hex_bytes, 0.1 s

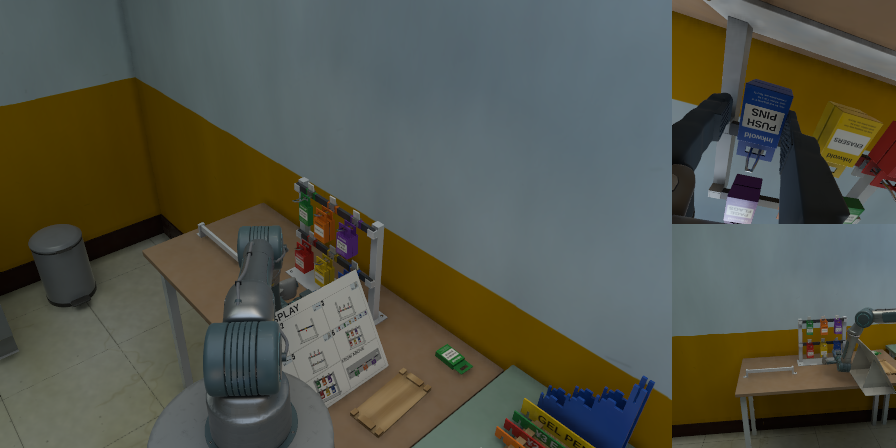R 12 1135 1373, 76 -1 65, -65 0 76, 62. Base. Camera 1240, 0 55 84, 100 -1 0

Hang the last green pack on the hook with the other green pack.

7FE8177F980080080050C800800800
